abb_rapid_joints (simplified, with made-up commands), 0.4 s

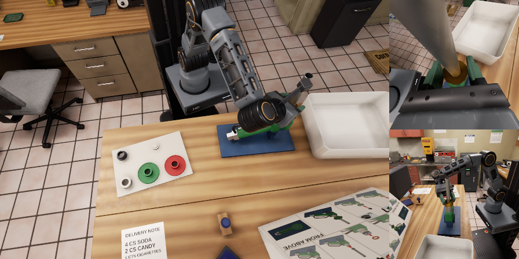R joints 2 20 91 59 91 64, 495 148 214, -18 86 -47, 98 21 1, 50. Torso joints 428. Base. Camera 731 -245 741, -46 15 -87, 39 92 -5
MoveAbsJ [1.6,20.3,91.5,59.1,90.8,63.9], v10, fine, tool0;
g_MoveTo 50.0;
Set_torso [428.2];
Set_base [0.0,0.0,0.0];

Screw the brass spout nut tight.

MoveAbsJ [-1.2,0.5,117.1,74.5,51.7,75.2], v300, fine, tool0;
g_MoveTo 44.0;
